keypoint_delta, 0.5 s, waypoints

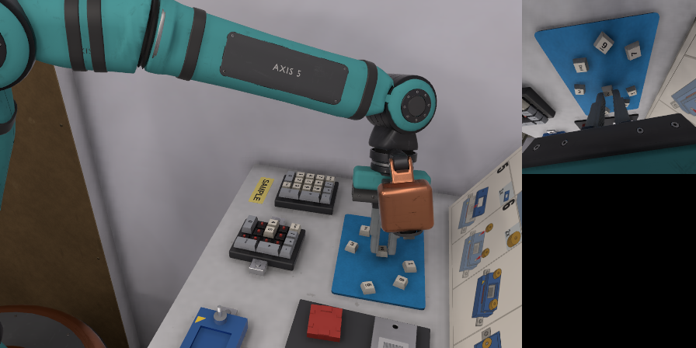R 186 535 574, -6 93 -37, 99 0 -16, 15. Camera 566, -1 57 82, 100 1 0

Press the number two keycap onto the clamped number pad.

R500473500504499500495499501
